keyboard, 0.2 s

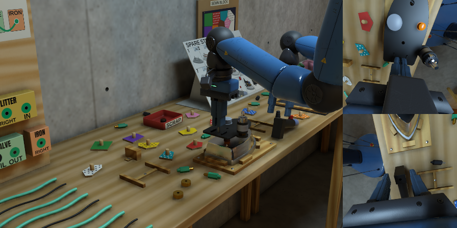R 342 441 1286, -17 96 -20, -76 0 65, 48. L 124 402 1093, 0 100 0, 76 0 -64, 5. Base. Camera 536, -1 33 95, 100 2 0

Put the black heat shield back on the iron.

L> f2 s1 x5
